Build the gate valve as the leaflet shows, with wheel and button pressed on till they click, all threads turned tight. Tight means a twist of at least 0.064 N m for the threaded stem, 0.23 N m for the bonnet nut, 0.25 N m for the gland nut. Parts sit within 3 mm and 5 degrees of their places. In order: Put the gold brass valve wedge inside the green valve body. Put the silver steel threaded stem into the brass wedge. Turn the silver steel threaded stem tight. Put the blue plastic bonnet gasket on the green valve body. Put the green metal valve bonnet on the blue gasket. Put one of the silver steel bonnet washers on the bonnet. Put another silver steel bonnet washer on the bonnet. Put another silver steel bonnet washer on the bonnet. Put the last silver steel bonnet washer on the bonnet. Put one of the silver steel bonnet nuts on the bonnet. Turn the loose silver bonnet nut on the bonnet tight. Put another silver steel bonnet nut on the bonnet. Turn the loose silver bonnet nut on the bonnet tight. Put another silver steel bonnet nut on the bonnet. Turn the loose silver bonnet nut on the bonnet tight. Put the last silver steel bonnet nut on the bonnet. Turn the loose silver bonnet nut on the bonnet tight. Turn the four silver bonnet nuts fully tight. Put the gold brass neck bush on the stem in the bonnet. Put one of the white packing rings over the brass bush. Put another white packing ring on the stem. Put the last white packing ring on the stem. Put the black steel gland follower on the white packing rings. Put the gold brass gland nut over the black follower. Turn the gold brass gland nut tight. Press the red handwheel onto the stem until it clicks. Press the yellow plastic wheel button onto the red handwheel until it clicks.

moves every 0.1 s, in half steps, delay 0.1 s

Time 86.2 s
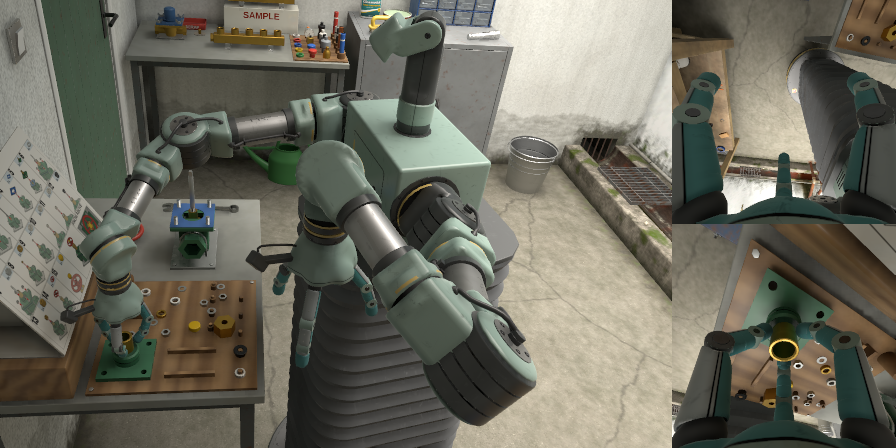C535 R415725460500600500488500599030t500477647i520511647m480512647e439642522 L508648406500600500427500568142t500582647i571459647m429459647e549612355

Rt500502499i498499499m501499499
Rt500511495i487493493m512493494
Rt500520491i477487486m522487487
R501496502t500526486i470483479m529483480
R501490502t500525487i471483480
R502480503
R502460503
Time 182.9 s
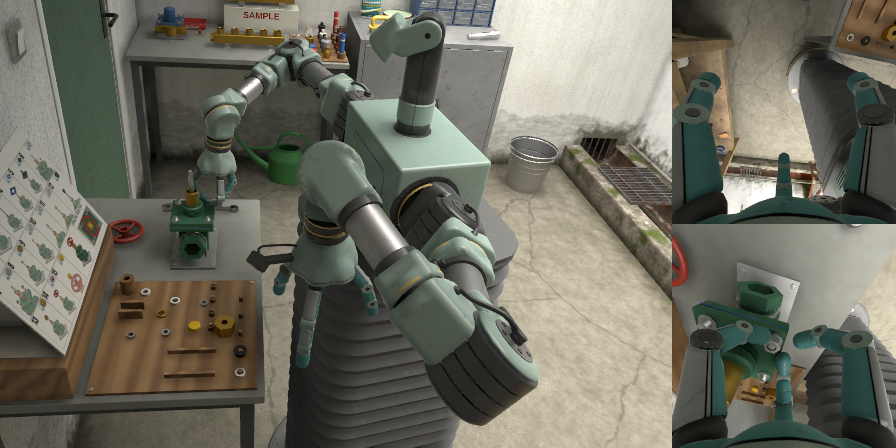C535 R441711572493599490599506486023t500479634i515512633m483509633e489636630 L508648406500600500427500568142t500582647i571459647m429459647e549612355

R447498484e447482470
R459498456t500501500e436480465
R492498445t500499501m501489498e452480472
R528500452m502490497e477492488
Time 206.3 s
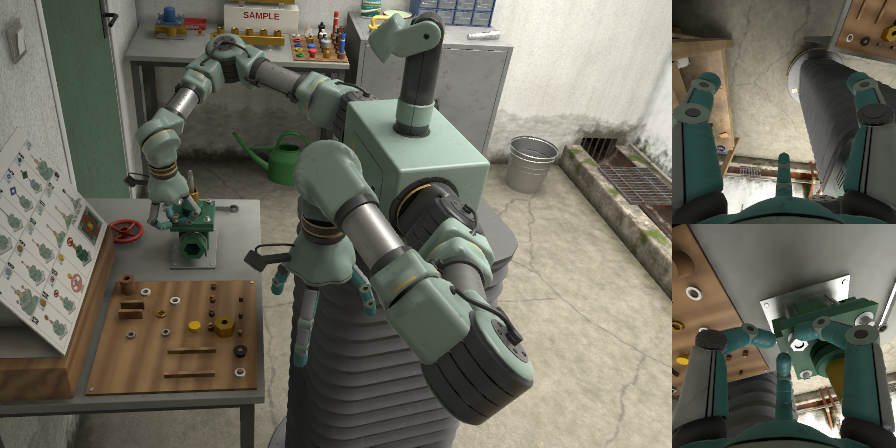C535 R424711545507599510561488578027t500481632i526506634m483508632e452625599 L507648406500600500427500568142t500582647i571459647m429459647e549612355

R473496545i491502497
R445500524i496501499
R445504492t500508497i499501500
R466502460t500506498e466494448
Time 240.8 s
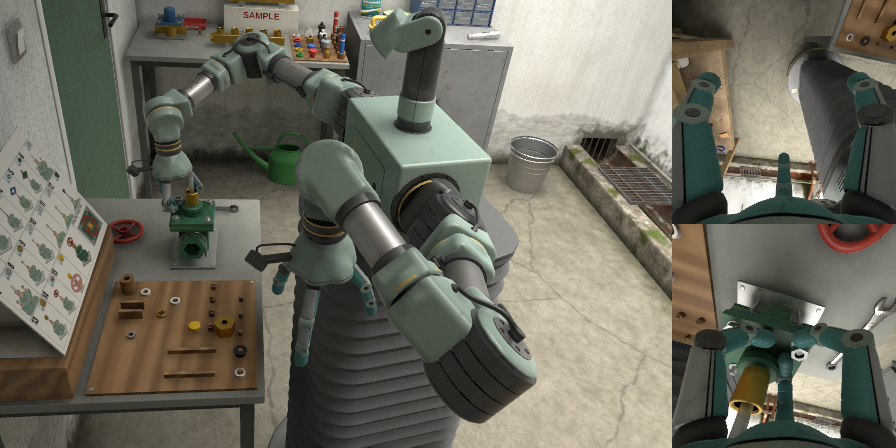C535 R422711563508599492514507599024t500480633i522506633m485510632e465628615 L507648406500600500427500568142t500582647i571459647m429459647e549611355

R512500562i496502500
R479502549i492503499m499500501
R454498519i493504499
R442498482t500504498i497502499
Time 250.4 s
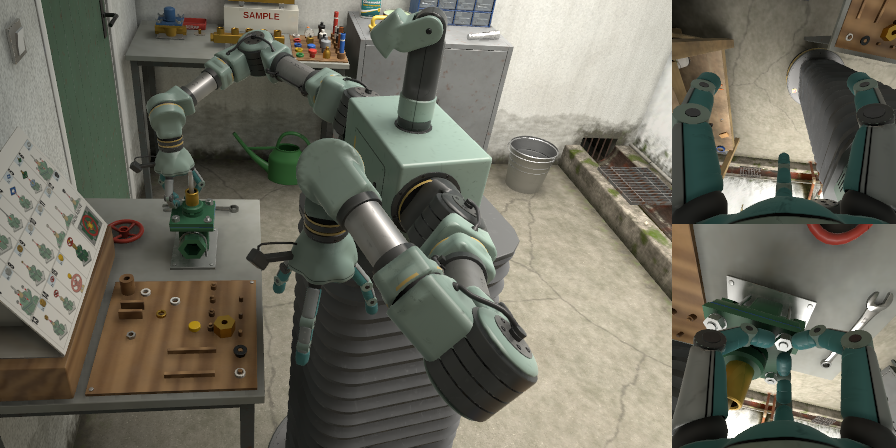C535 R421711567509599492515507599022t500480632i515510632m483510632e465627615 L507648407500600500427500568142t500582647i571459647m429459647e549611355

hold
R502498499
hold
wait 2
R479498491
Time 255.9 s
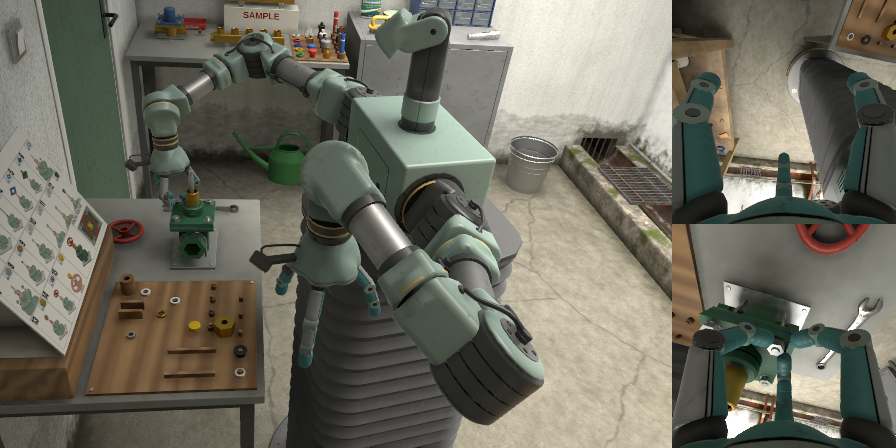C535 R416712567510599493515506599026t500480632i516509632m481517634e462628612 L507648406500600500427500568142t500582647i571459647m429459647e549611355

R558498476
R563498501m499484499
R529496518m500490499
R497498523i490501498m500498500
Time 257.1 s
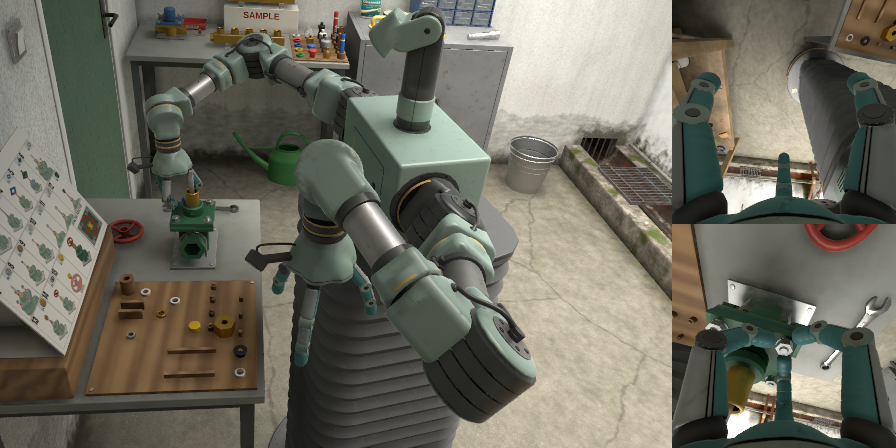C535 R419712566509599492514507599024t500481633i517509633m482511633e464629614 L507648407500600500427500568142t500582647i571459647m429459647e549611355

R492496474i490504496
R521498468i499500500m504497499
R547500485i506498503m507494498
R557500511i504497502m506494498
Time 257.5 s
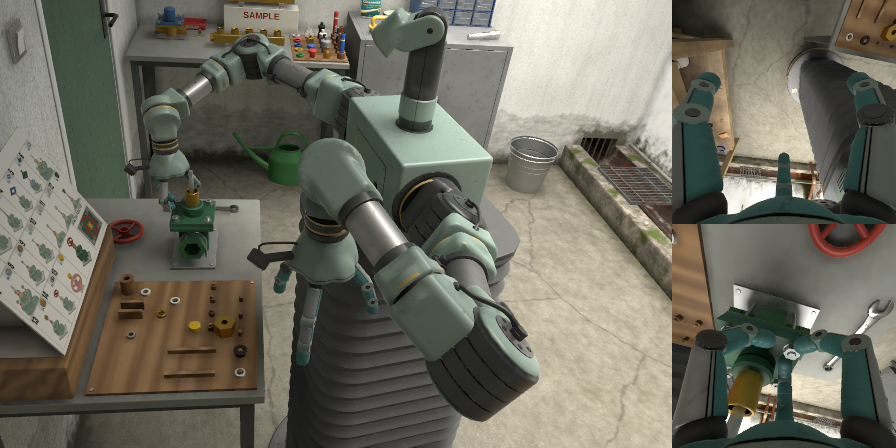C535 R420712562508599492515507599025t500481633i517513633m482511633e463629613 L507648407500600500427500568142t500582647i571459647m429459647e549611355

R541498544i500496500m502498499
R516500557i495499499
R485502550i490503498m499501500
R455500523i493502499
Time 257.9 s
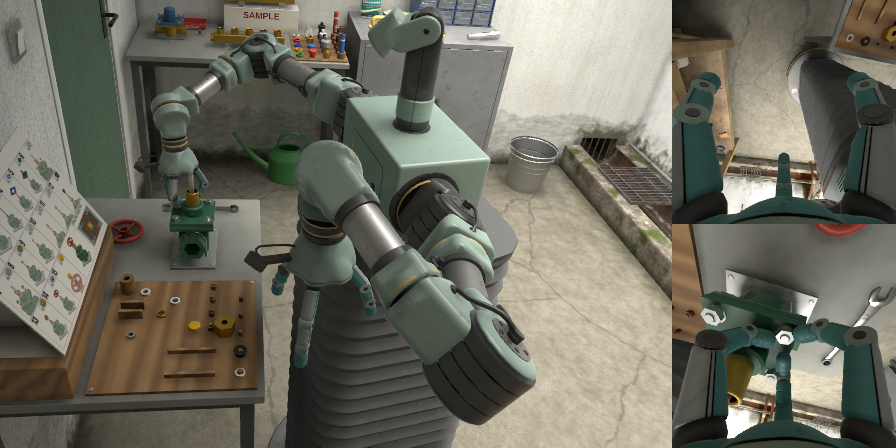C535 R423711569509599492514507599025t500477634i518509633m484509632e468630618 L508648406500600500427500568142t500582647i571459647m429459647e549611355

R444500486i498501499e453492458
R446502462t500507496i500501500e451490454
R494504448t500506497
R531496453t500501499
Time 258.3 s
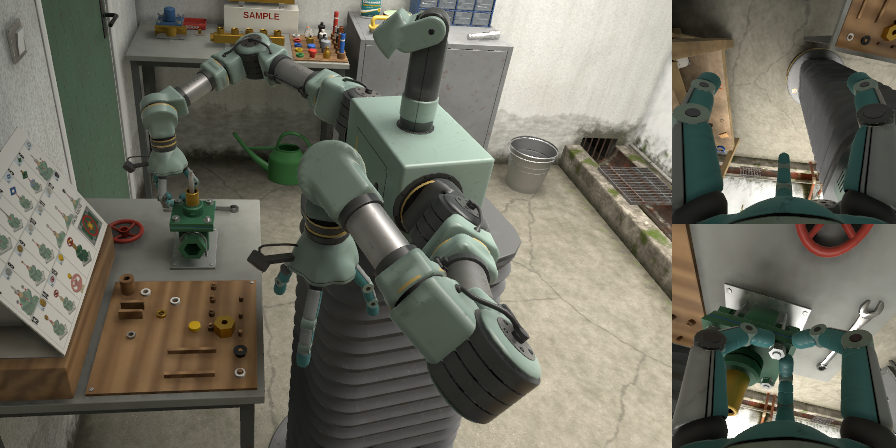C535 R416712566510599493515506599027t500481632i516510632m481519633e462628612 L507648407500600500427500569142t500582647i571459647m429459647e549611355

R558498476m503490499
R561496502m499484500
R530496520t500499501m501491499
R498498524i491499498m500498500
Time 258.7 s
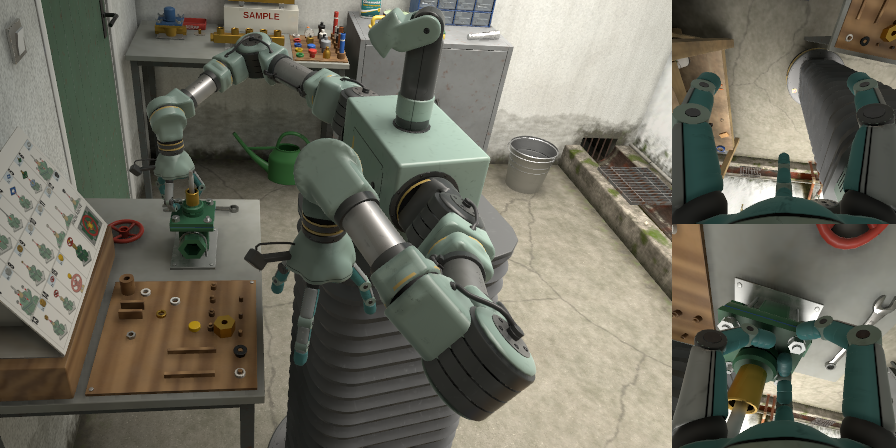C535 R422711564508599492514507599028t500481632i528506635m483508632e465629615 L507648406500600500427500568142t500582647i571459647m429459647e549611355

R486500520i487502496m500501500
Ri487502496
Ri489502496
Ri490503496m500501500
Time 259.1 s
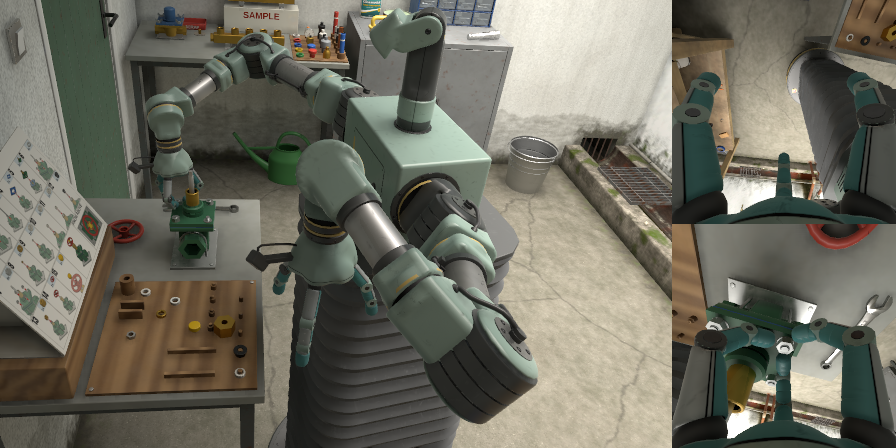C535 R420712566509599492514507599024t500480633i520506633m484509632e465629615 L507648407500600500427500568142t500582647i571459647m429459647e549611355

Ri490504496
R507492501i490505496
R499464507i490505496
R492436509t500498500i491506496m498501500
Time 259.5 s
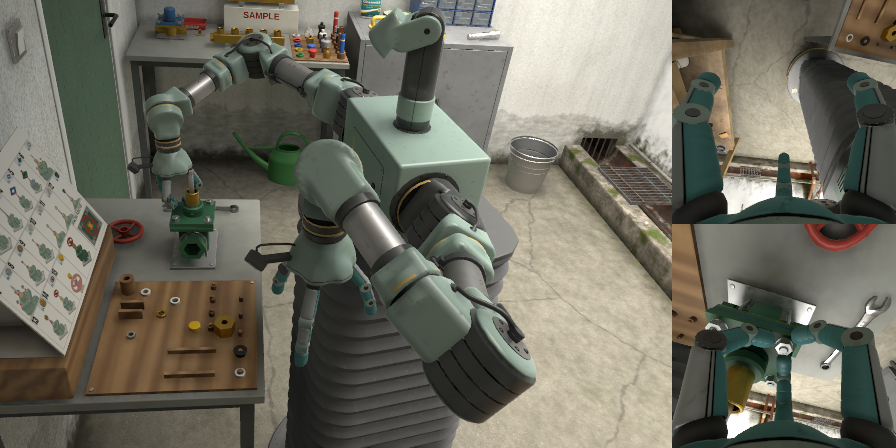C535 R419711566509599492514507599023t500481633i518507633m483510633e465629615 L507648407500600500427500568142t500582647i571459647m429459647e549611355

R472426491501496502500i500503500
R460442461501490502500i506500503
R457468421502482503500i507499503
R464490392500480504500
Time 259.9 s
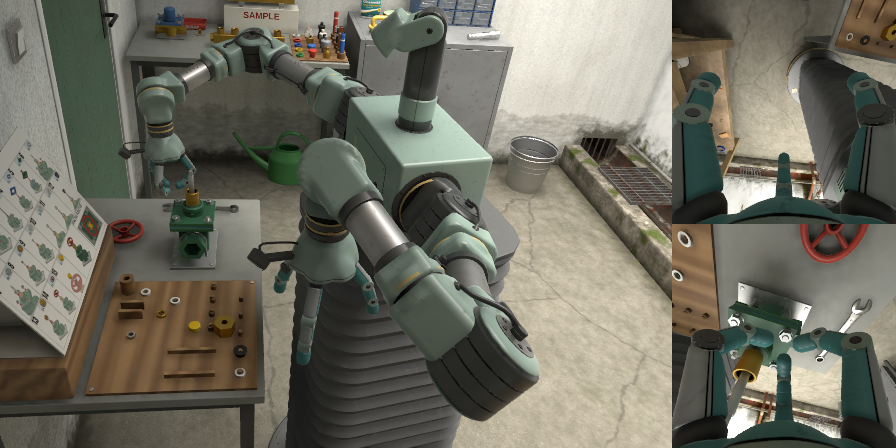C535 R413700562508599493509506599025t500479633i516511632m482511633e460624610 L508648407500600500427500568142t500582647i571459647m429459647e549611355

R476506376500478504500e431492415
R486516374500478504500e432498408
R495522374501476506500
R501528375501476506500
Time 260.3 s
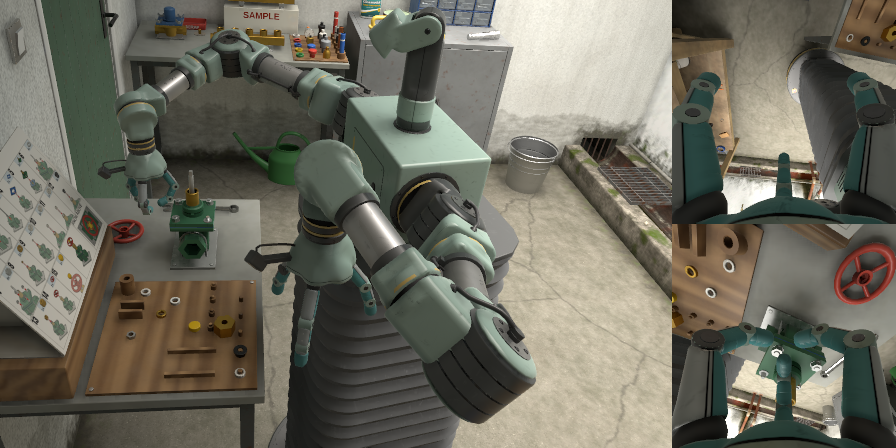C535 R409702542507600494497506600026t500479633i517511632m482511633e451623598 L507648406500600500427500568142t500582647i571459647m429459647e549611355

R504534376501476506500
R505540378500476504500
R506542380500476504500
R508544380500476504500
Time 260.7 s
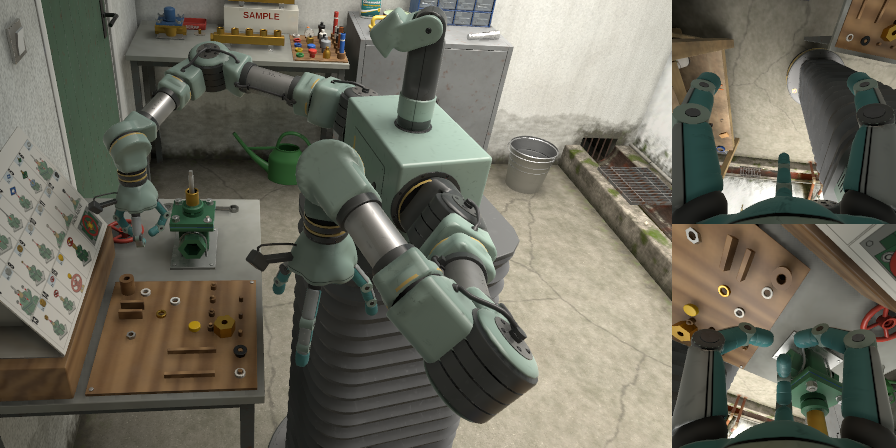C535 R410710517505600497480504598026t500479633i518511632m482511633e440627577 L507648406500600500427500568142t500582647i571459647m429459647e549611355

R509542382501478506500
R511542381501478506500
R509542382500478504500
R509542382500476504500
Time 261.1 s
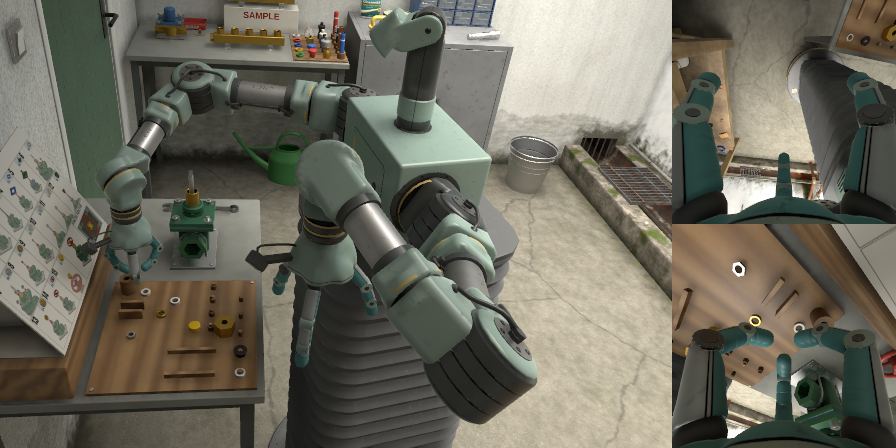C535 R411718495502600498466502594026t500479633i518511632m482511633e435632557 L508648406500600500427500568142t500582647i571459647m429459647e549611355

R509542394500476504500
R508544408500476504500
R505546440502482503500
R504546466
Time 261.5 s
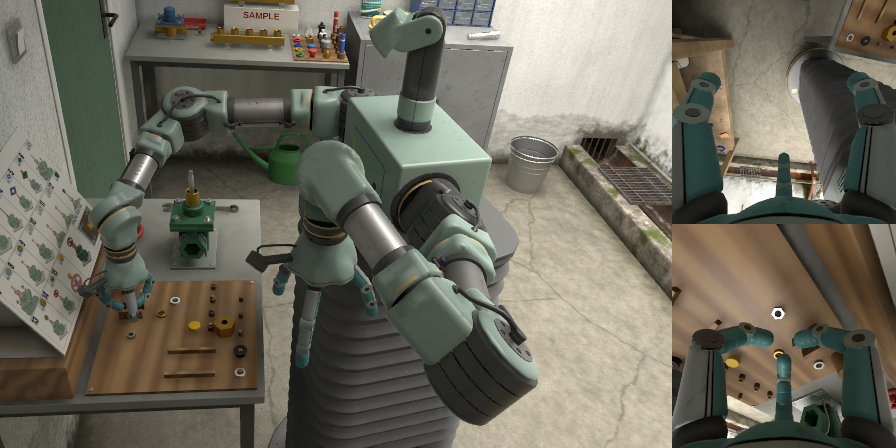C535 R412726478501600499453501588026t500479633i518511632m482511633e436639539 L508648406500600500427500568142t500582647i571459647m429459647e549611355

R503532489
hold
hold
hold
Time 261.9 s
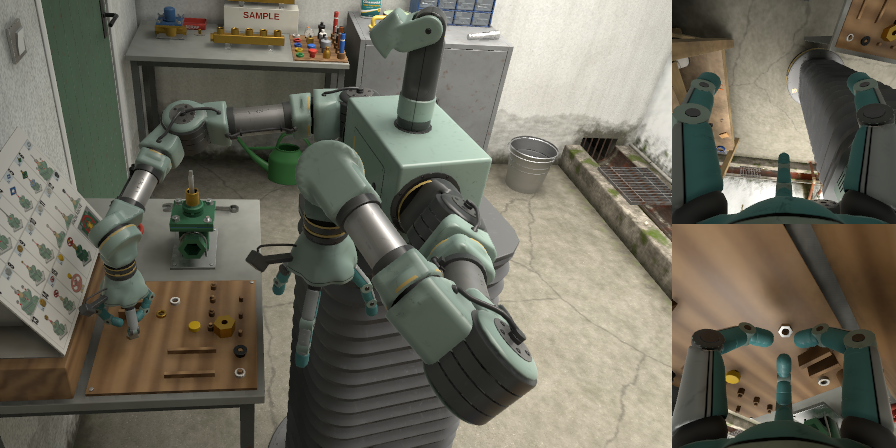C535 R412731476500600500452500588026t500479633i518511632m481511633e436642536 L507648406500600500427500568142t500582647i571459647m429459647e549611355

hold
hold
hold
R500496504
hold
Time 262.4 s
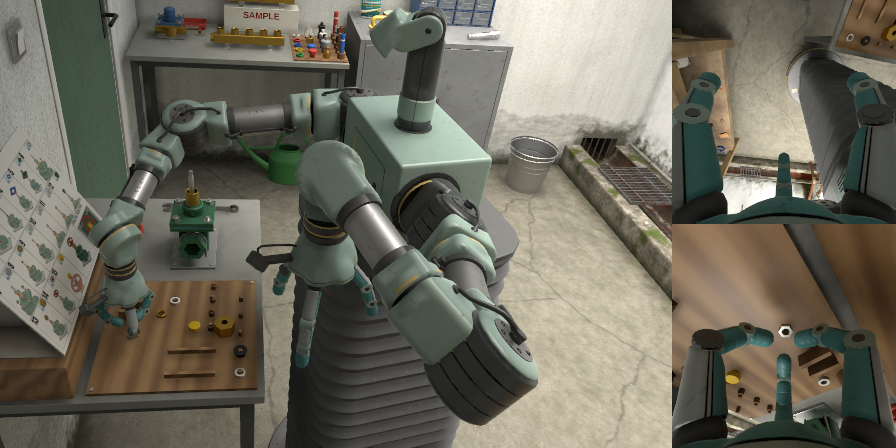C535 R412731476500600500452500588026t500479633i518511632m481511633e436642536 L508648406500600500427500568142t500582647i571459647m429459647e549611355

hold
R502498503
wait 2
R502524503
R501546506
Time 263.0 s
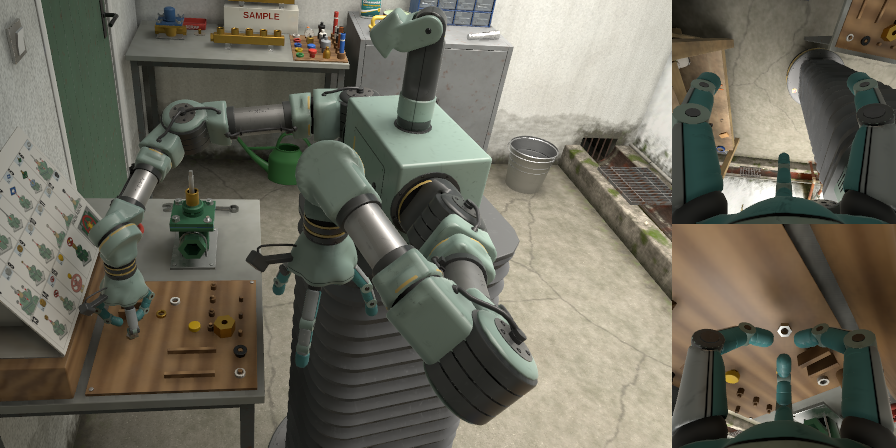C535 R412731476500600500452500588026t500479633i518511632m481511633e436643536 L508648406500600500427500568142t500582647i571459647m429459647e549611355

R503552505
R502536503
hold
R502504503
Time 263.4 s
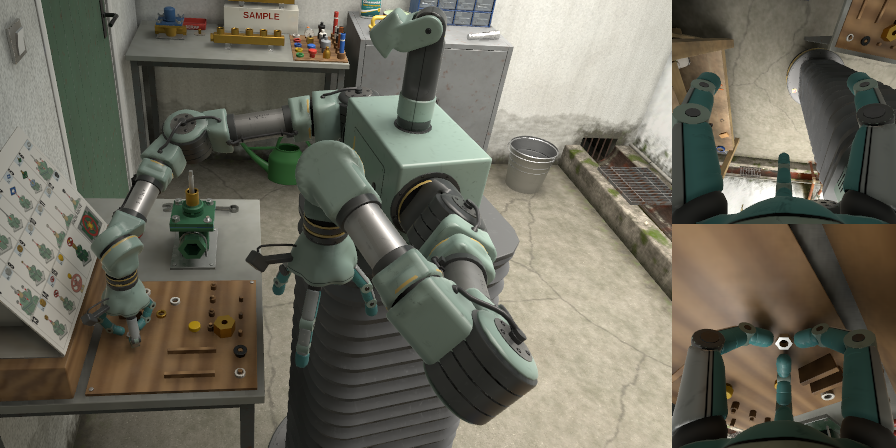C535 R412739477500600500452500588026t500479633i518511632m481511633e437647535 L507648406500600500427500568142t500582647i571459647m429459647e549611355

hold
R502498503t500506500i496497500m504498500
hold
Rm504498500
Rt500504500i496497500m504497500
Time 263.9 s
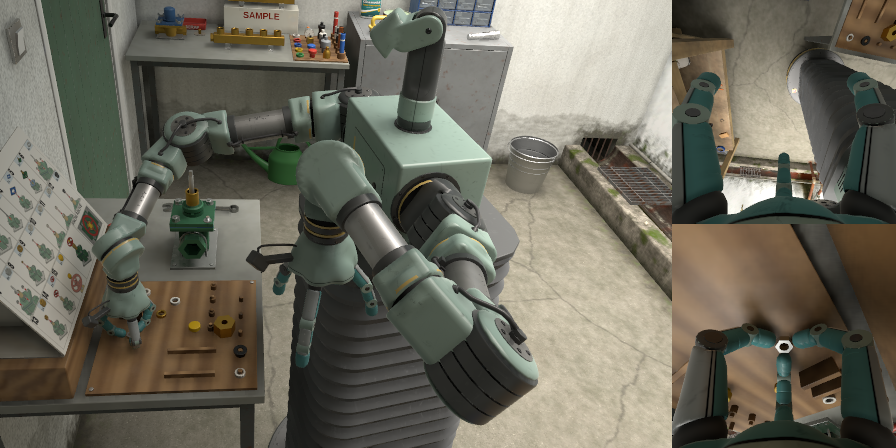C535 R412739477500600500452500588018t500484633i515509633m484509633e437648535 L508648406500600500427500568142t500582647i571459647m429459647e549611355

Rt500504500i496497500m504497500
Ri496497500m504497500
Rt500501498i497498497m503498497
Rt500504496i493496494m507496494
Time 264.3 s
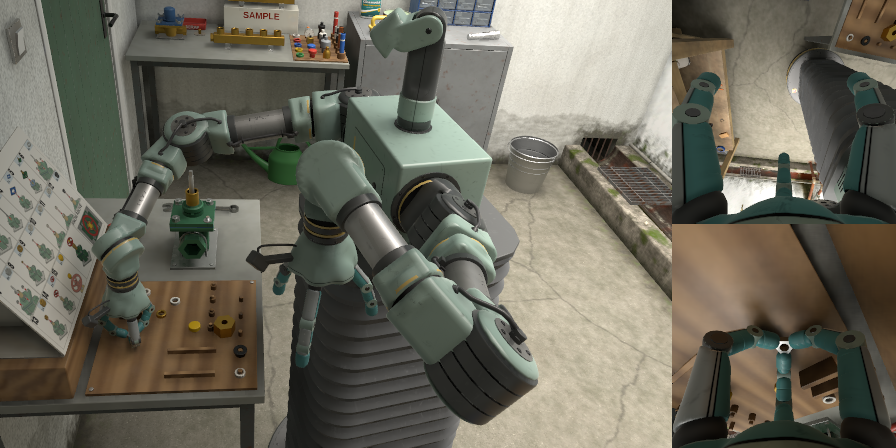C535 R412739477500600500452500588014t500486633i513507634m487508633e437648535 L508648406500600500427500568142t500582647i571459647m429459647e549611355

Rt500507494i489494491m511494491
Rt500507495i490495493m510495493
R501492502
R501486502t500506496
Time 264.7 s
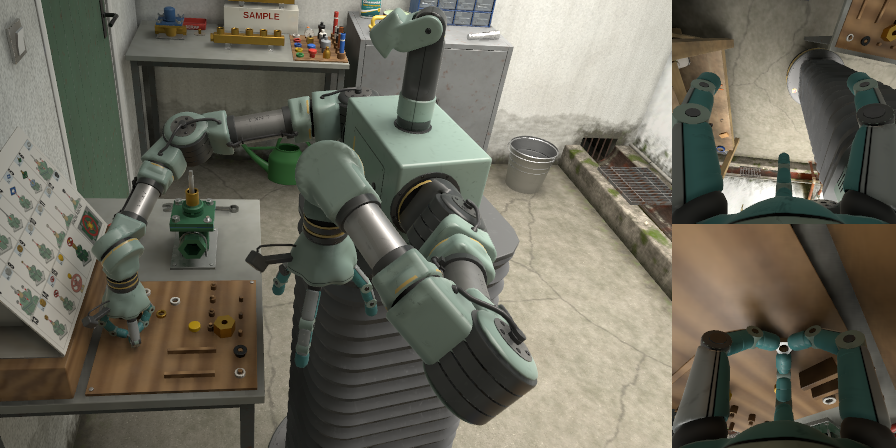C535 R412740477500600500452500588012t500486632i512507632m487507632e437648535 L507648406500600500427500568142t500582647i571459647m429459647e549611355

R502472503
R502456503
R502452503
R503468501
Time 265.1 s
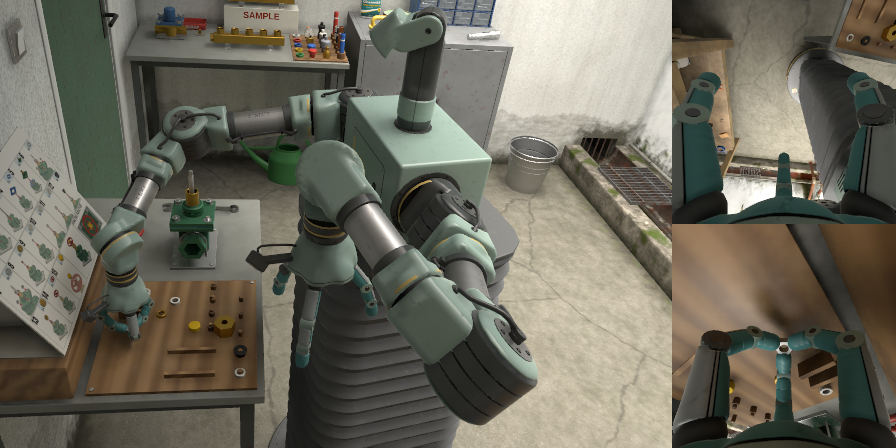C535 R412735477500600500452500588012t500486631i512507632m487507632e437645536 L508648406500600500427500568142t500582647i571459647m429459647e549611355

hold
hold
hold
R515484531
R530470561
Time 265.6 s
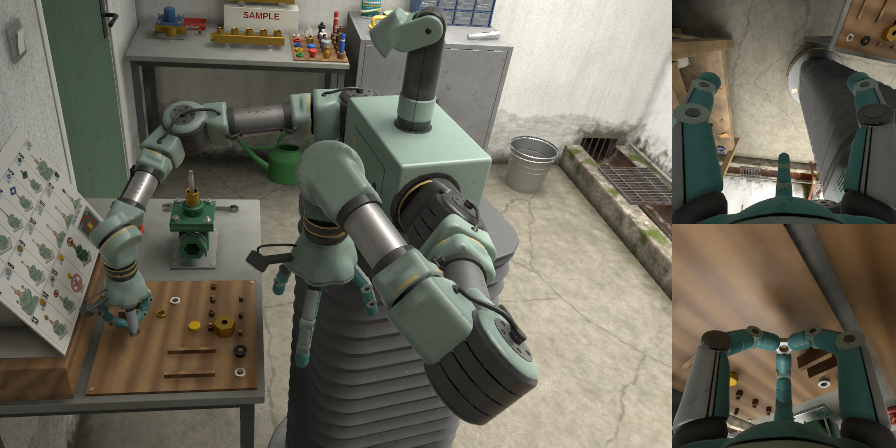C535 R412732477500600500452500588012t500486631i512507632m487507632e436643536 L508648406500600500427500568142t500582647i571459647m429459647e549611355

R544458590498498501500
R553454601
R554450607500496500500
R555450609
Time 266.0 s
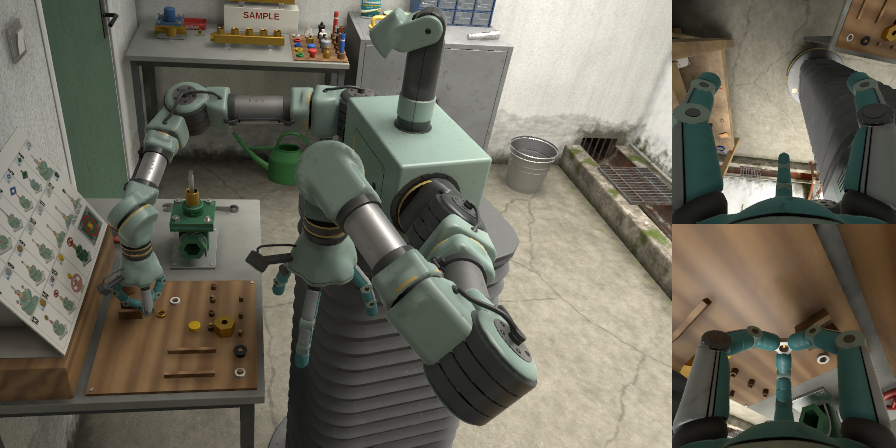C535 R420725492499600499451501587012t500486631i512507632m487507632e435634557 L508648406500600500427500568142t500582647i571459647m429459647e549611355

R557450608502496499500
R556450606
R556450606501496497500
R554450607
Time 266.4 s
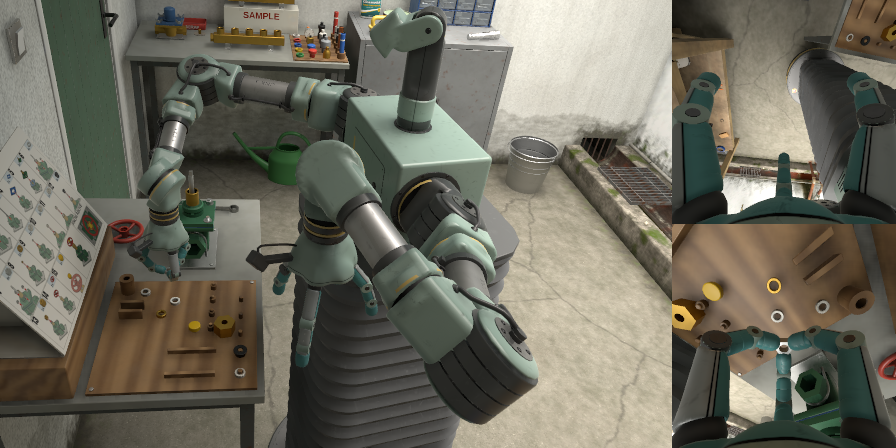C535 R428717509499600499450500586012t500486631i512507632m487507632e439628572 L508648406500600500427500568142t500582647i571459647m429459647e549611355

R555450609
R554450607502498499500
R556452606500496500500
R552456604
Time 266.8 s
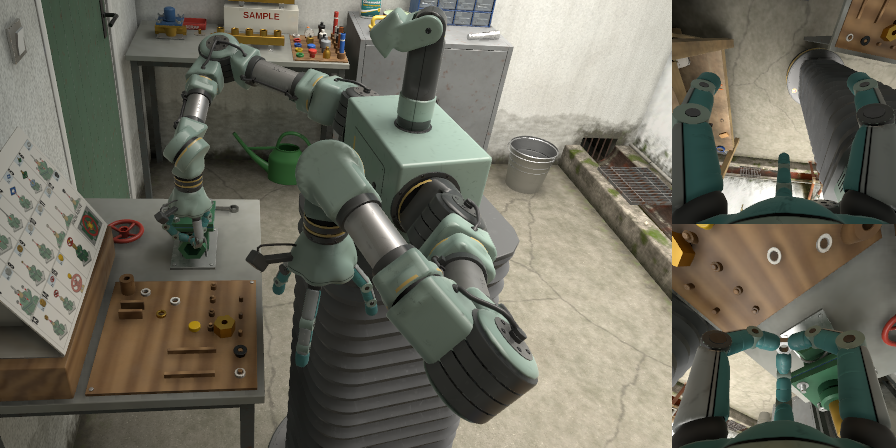C535 R437709528500600499448500586012t500486631i512507632m487507632e448623593 L508648406500600500427500568142t500582647i571459647m429459647e549611355

R532472597
R509494585502498499500e561516571
R489518561
R482532538
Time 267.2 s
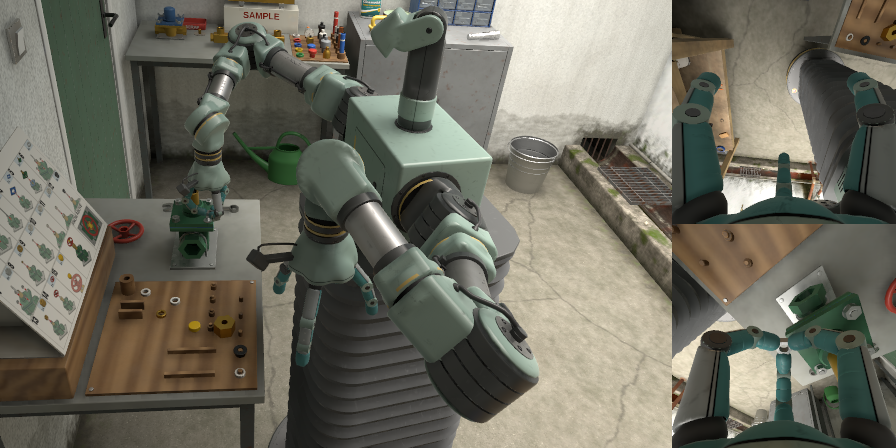C535 R444704545499600499447501585012t500486631i512507632m487507632e461622610 L508648407500600500427500568142t500582647i571459647m429459647e549611355

R486528515
hold
hold
hold
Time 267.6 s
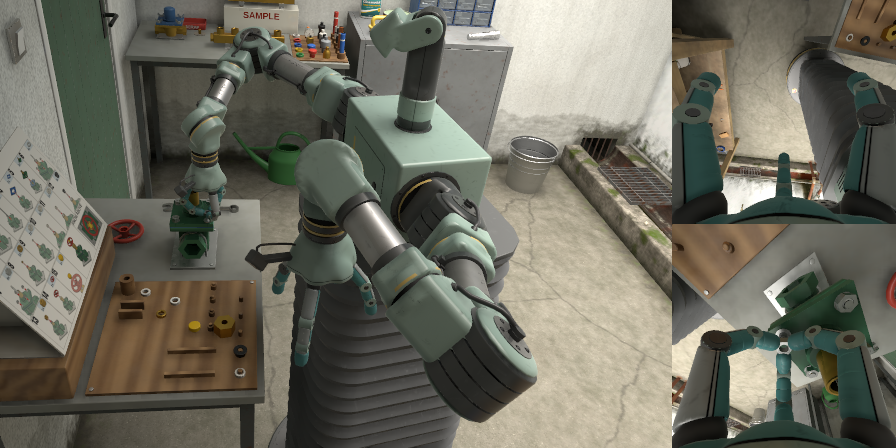C535 R441709550500600499446500584012t500486631i512507632m487507632e463625613 L507648407500600500427500568142t500582647i571459647m429459647e549611355

hold
hold
hold
hold
R502498499
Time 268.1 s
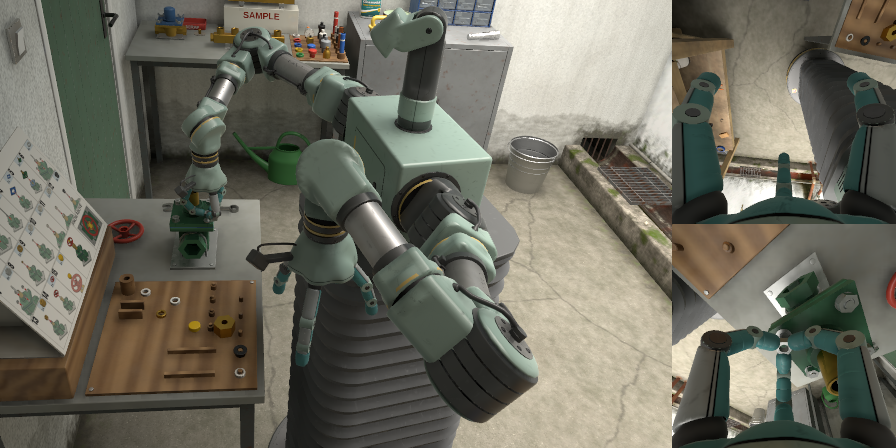C535 R441708550500600500446500584012t500486631i512507632m487507632e463625613 L507648407500600500427500568142t500582647i571459647m429459647e549611355

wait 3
R503500498
R503502498
R503506501
R503508501
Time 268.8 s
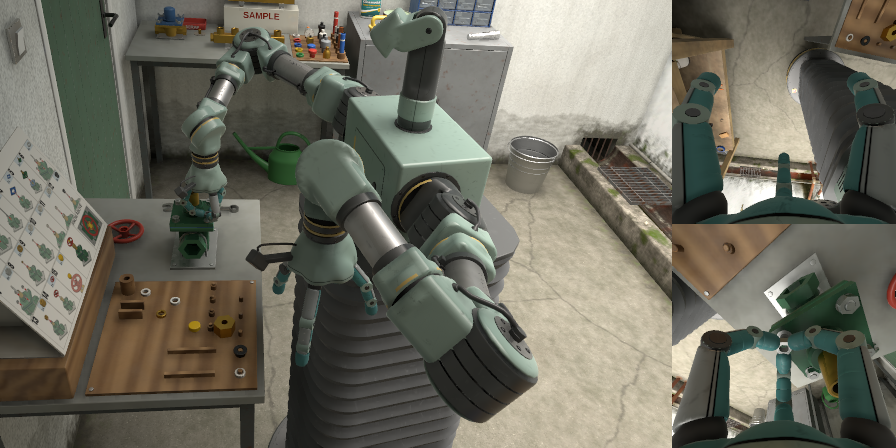C535 R441709550500600500446500584012t500486631i512507632m487507632e463625612 L507648407500600500427500568142t500582647i571459647m429459647e549611355

R503510501
R503508501
Rt500505497i491494493
hold
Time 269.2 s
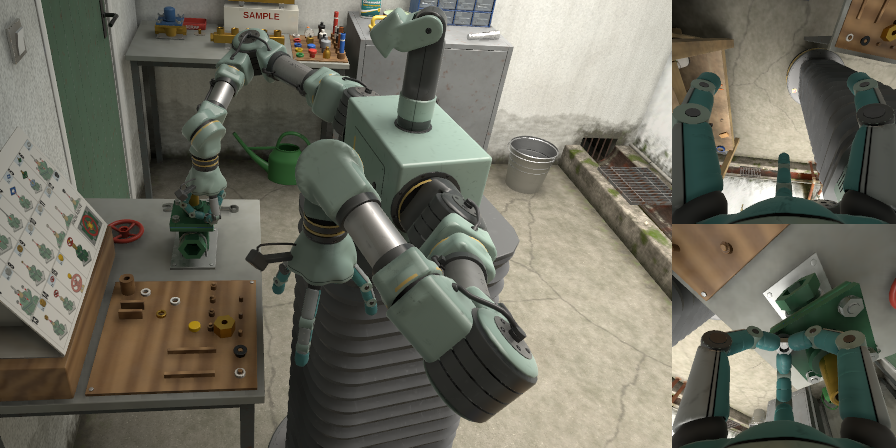C535 R441711550500600500446500584012t500486631i512507632m487507631e462626612 L507648407500600500427500568142t500582647i571459647m429459647e549611355

hold
R502498499
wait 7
Rt500504498i493496495m507496496
Rt500501500i498499499m502499499
Rt500499500i501500500m499500500
R503498501t500498500i502501500m498501500
Rt500496500i503501500m497501500
Ri502501500
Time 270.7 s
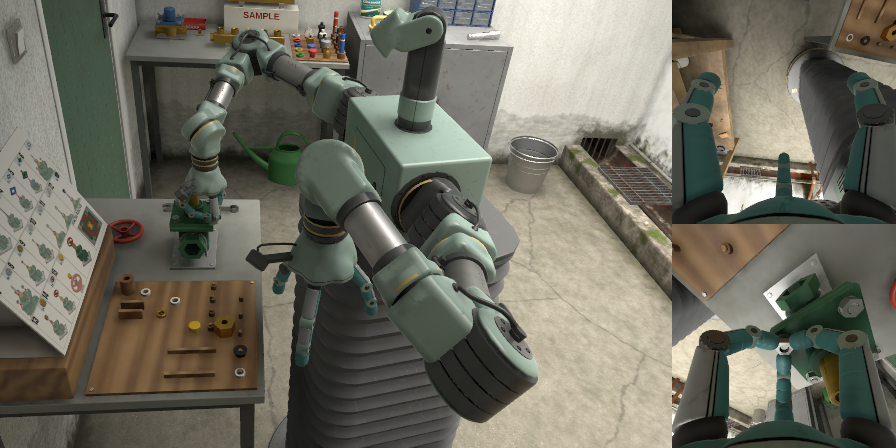C535 R441711550500600500446500584016t500485632i514508632m485508632e462626612 L507648407500600500427500568142t500582647i571459647m429459647e549611355

Rm499501500
Ri501501500
R503498501501498502500t500499500i501501500m500501500
R503500501504486502500t500499501i501501501
R504502500506474506500i501501501m499500501
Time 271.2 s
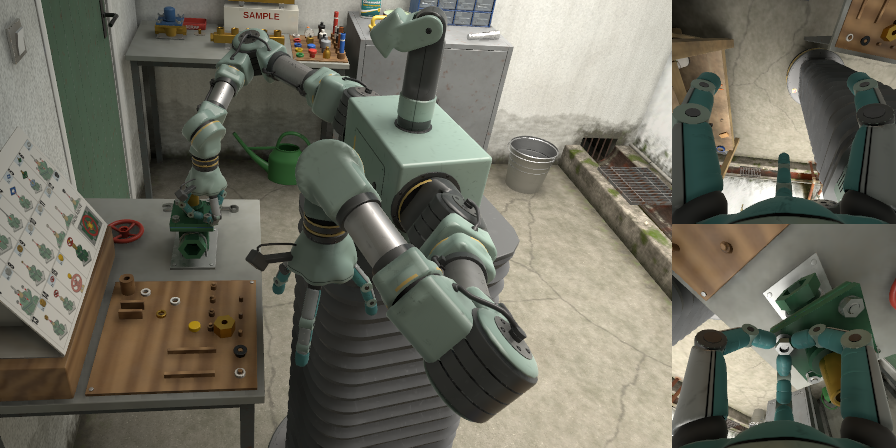C535 R441711550499600500445499583021t500481632i516509632m484509632e462626612 L507648407500600500427500568142t500582647i571459647m429459647e549611355

R504500500509466508500m499500501e488504486
R503498501510464510500
R502498499510464510500
R497498499509466508500
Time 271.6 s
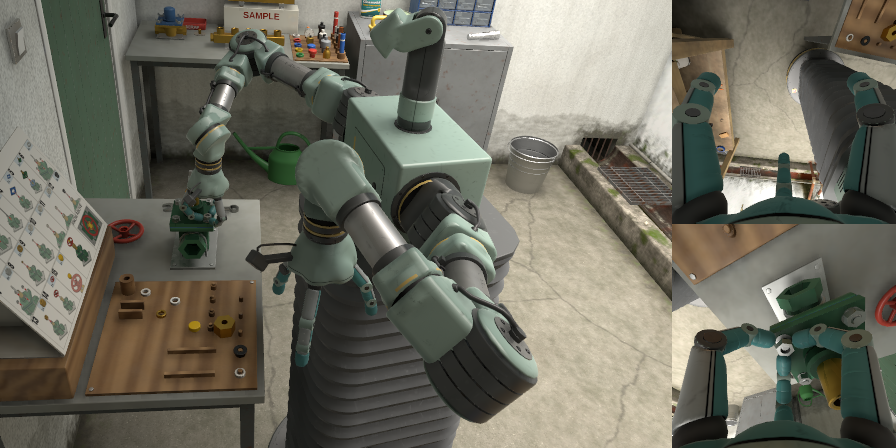C535 R441711550493600505428491569022t500481633i516510633m483509633e461626610 L507648407500600500427500568142t500582647i571459647m429459647e549611355

R479498491
R468498484504490502500
R491498473
R529498470
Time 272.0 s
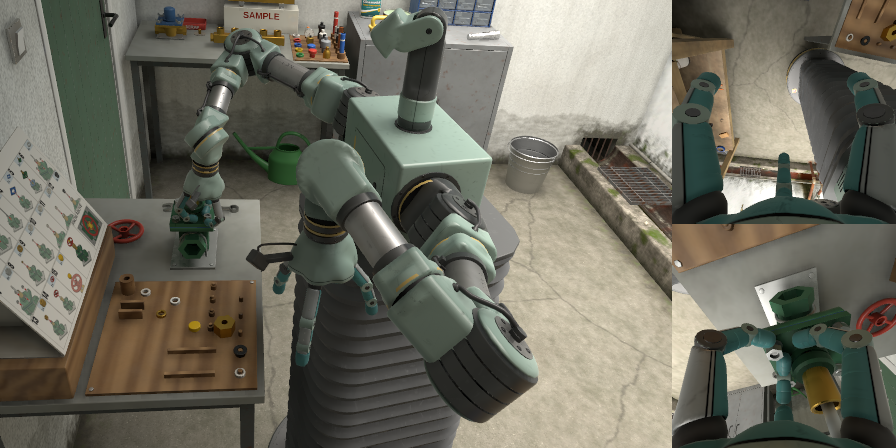C535 R437711548490599507422488561022t500481633i516510633m483510633e458625608 L508648407500600500427500568142t500582647i571459647m429459647e549611355

R555498492
R561498518m503495498
R542496545m505489496
R505494554m504491496e548514553
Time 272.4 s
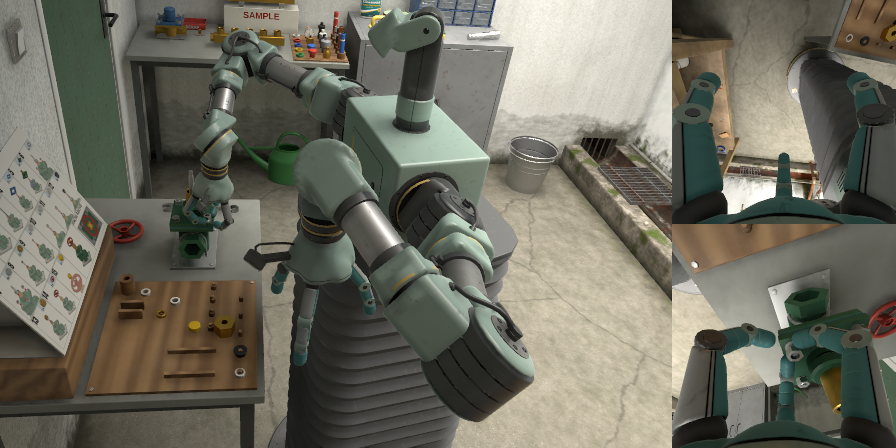C535 R445711548490599507422488561024t500481633i517510633m482513634e458625607 L507648407500600500427500568142t500582647i571459647m429459647e549611355

R468498545m500497499e531520531
R447502523i492504497e504510507
R450504489i488504496m499501501
R466498457i495501498
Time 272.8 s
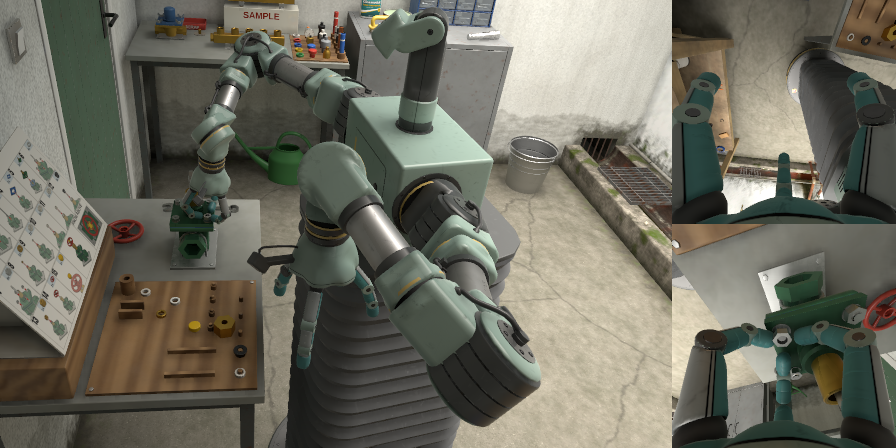C535 R440711554492599508422489561024t500478633i517510632m484509632e463628612 L508648407500600500427500568142t500582647i571459647m429459647e549611355

R493498442i499500500
R524502452
R554500486
R561496518
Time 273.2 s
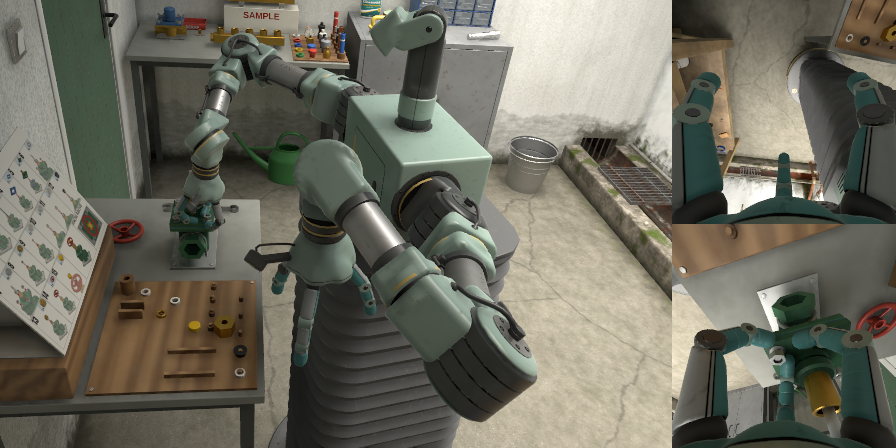C535 R440711546490599508422487561028t500481633i516510632m482521635e457628606 L506648406500600500427500568142t500582647i571459647m429459647e549611355

R545496548m502487497
R511496556m503487497
R470498545m501496499
R447500523i492502498m500501500
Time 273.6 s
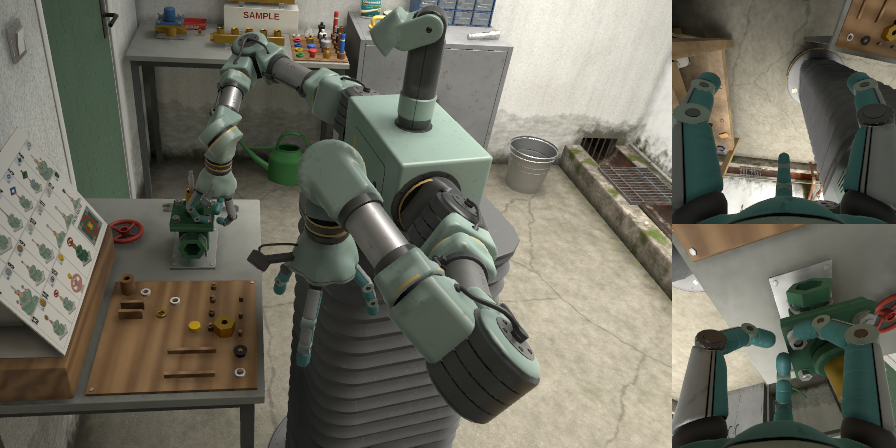C535 R444711552489599507421487561027t500481633i527504634m484508632e462628612 L508648406500600500427500568142t500582647i571459647m429459647e549611355

R449502487i489502497
R468500456i495501499
R492498440i498502500
R524500452t500505499i500501500
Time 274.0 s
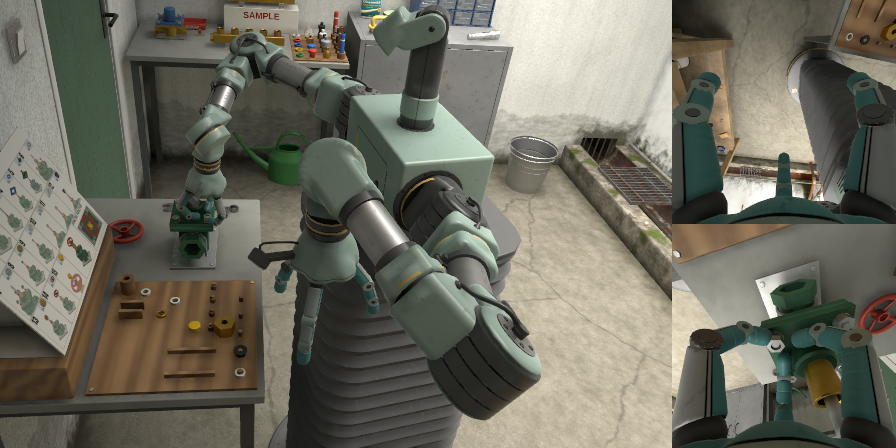C535 R438711548490599507422488561023t500479633i516509632m483510633e458628608 L508648407500600500427500568142t500582647i571459647m429459647e549611355

R554498486
R562498520i501500500m503495499
R545498548t500499500m502487497
R511494556t500499500m504488496
